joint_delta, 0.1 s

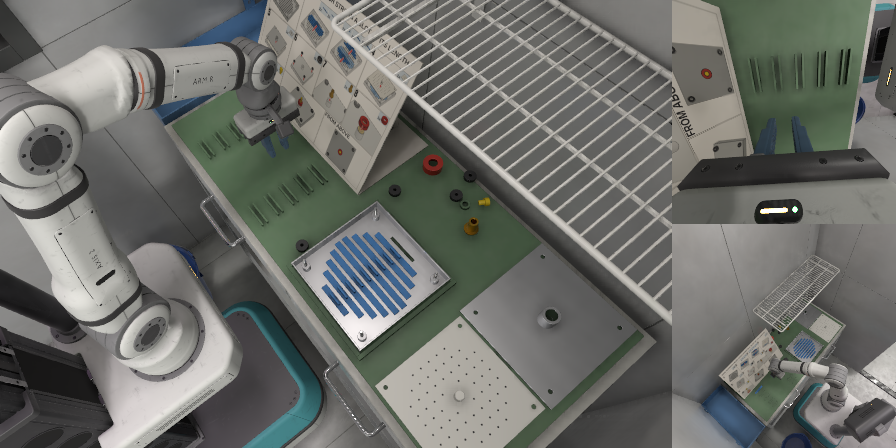R joints -19 9 117 0 54 -71, 459 140 85, 0 0 -100, -100 -1 0, 22. Torso joints 358. Base. Camera 262 -434 868, 21 41 -89, 80 -60 -9

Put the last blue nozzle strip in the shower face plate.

R444547443505507556500
